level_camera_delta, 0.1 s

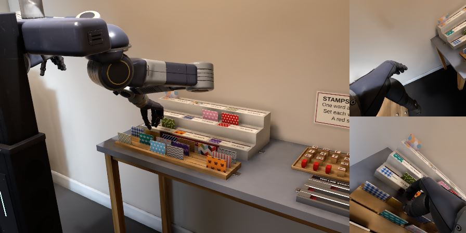R -120 500 1320, 4 100 6, 60 -7 80, 13, tips 15 33 124, 23 61 125, 6 61 125, -10 40 66, -21 39 59. L -537 269 1431, 0 100 0, -48 0 -88, 96, tips 15 12 123, 21 -106 124, 4 -106 125, -13 -107 122, -28 -104 102. Base. Camera 589, -2 33 94, 100 5 0

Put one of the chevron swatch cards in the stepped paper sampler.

R499506498499500501501t500500500i500500500m500499501r500500499l501500500 L500500500500500500500
